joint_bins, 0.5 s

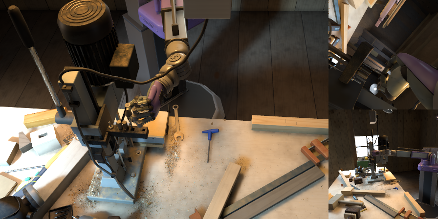R joints 34 99 185 -76 -40 -14, 630 -596 422, -34 -94 -5, 94 -34 2, 0, tips 18 37 104, 19 56 104, 7 32 73, -8 29 66, -17 31 58. Torso joints 686. Camera 1225 -795 1174, -56 31 -77, 59 80 -10

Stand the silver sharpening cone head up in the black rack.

128 113 123 110 131 152 0 129 130 127 129 126 127 128 128 126 128 128 128 128 128 127 128
